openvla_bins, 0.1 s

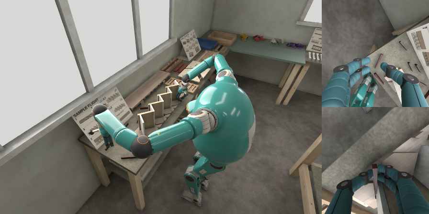R 180 -73 1653, -13 70 71, -91 20 -36, 3, tips 0 -11 144, 12 10 146, -12 9 146. L -294 199 1016, 1 76 65, -38 -59 71, 22, tips 0 20 145, 12 -19 146, -12 -19 146. Base. Camera 1064, -1 -76 -65

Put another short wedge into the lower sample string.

128 128 128 128 128 128 0 128 122 132 128 134 131 128 133 131 128 128 128 128 128 128 45 128 128 128 128 128 128 128 128 128 128 128 128
